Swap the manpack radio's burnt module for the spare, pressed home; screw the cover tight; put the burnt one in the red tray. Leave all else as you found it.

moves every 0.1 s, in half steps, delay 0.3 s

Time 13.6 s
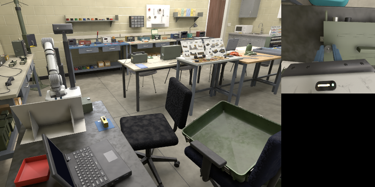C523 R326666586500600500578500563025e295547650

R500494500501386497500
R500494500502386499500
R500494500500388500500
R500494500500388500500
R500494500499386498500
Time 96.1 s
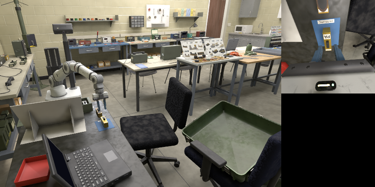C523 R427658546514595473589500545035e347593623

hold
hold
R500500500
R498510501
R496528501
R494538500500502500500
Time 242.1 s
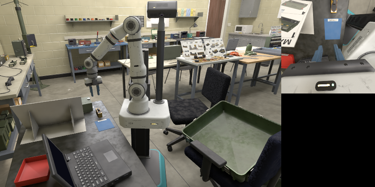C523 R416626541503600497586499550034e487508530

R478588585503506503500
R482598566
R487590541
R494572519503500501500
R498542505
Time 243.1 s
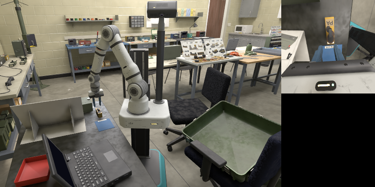C523 R409660569500600499589500545034e450520550

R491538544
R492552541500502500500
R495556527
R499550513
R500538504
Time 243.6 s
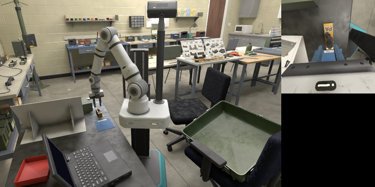C523 R408665575500600499590500544034e447523554

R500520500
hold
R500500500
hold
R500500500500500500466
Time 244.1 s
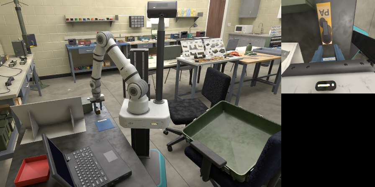C523 R408675577500600500590500544034e439530560

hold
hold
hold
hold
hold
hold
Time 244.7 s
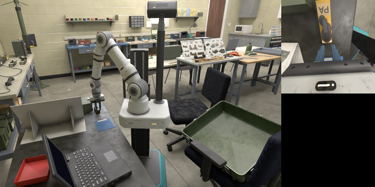C523 R408675577500600500590500544015e438530560

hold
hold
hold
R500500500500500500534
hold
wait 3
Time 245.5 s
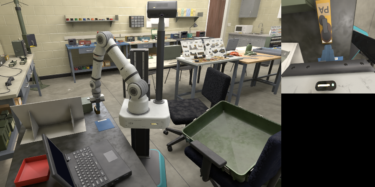C523 R408675577500600500590500544000e438530560

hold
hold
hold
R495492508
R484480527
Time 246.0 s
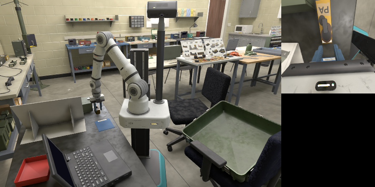C523 R408675577500600500590500544034e438530560

R475478548
R467490561
R470508556
R478520538
R490518519
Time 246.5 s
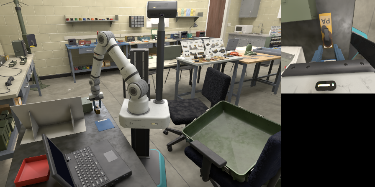C523 R404672584500600500590500544034e440530562

R495510508
R499502503
hold
hold
R500500500500500500466
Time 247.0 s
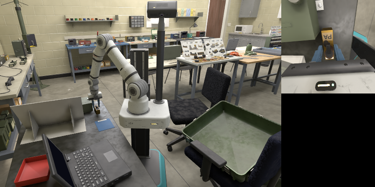C523 R400675591500600499590500544034e437534567

hold
hold
hold
hold
hold
hold
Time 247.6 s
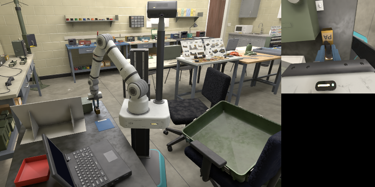C523 R400675592500600500590500544016e437534567

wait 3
R499472498
R501444497
R506414487
R513400472
R525406435500502500500
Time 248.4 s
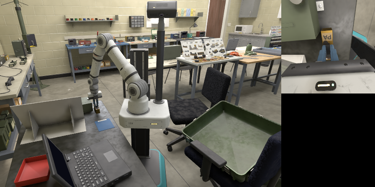C523 R400672591500600500590500544012e438533567

R540426402
R549440384500504500500
R551446379499504498500
R551448379499504498500
R550448377
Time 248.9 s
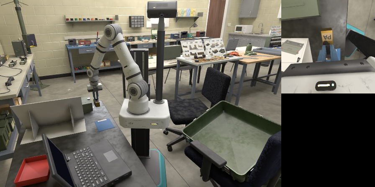C523 R406650576500600500590500543012e454518551

R548448378498504501500
R546452376
R529458372499504498500
R508466367499504498500
R475480369497504499500
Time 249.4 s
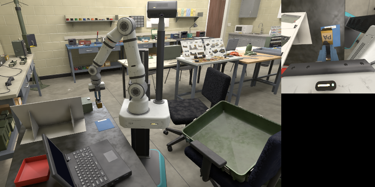C523 R419636544499600501592500540012e478509532

R447494375497504499500
R418510389497504499500
R399522401498504501500
R389530413498504501500
R385534419498504501500
